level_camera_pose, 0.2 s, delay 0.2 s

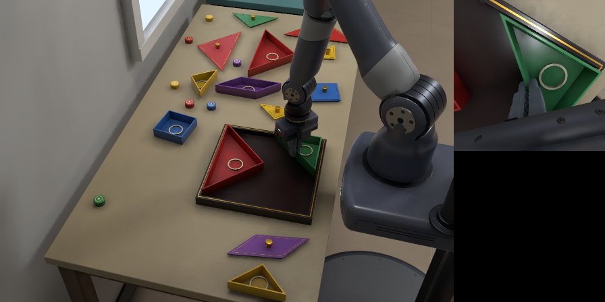R 171 1037 1100, 2 100 1, 86 -2 50, 3. Base. Camera 1075, -1 68 73, 100 2 0
R543759525502600501586498550003 B500500500

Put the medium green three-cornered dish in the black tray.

R543760525502600501586498550000
